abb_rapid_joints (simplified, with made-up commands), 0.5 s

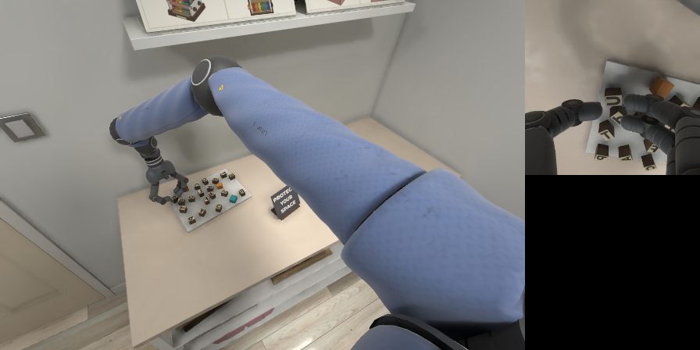R joints 92 -11 -133 52 -64 32 -143, 868 116 43, -15 -11 -98, 49 -87 2, 24, tips 0 -24 158, 15 23 160, -15 22 160. Torso joints 792. Camera 137 -28 811, 67 -23 -70, -32 -95 0
MoveAbsJ [92.4,-10.8,-133.4,52.4,-64.4,32.5,-143.3], v10, fine, tool0;
g_MoveTo 24.4;
Set_thumb [0.0,-24.4,158.3];
Set_index [15.2,22.9,159.9];
Set_middle [-15.2,22.1,159.8];
Set_torso [792.3];

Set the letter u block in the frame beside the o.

MoveAbsJ [90.5,-10.4,-130.7,50.5,-67.1,30.0,-145.4], v30, fine, tool0;
g_MoveTo 24.6;
Set_thumb [0.0,-24.5,158.3];
Set_index [15.2,22.9,159.8];
Set_middle [-15.2,22.1,159.6];
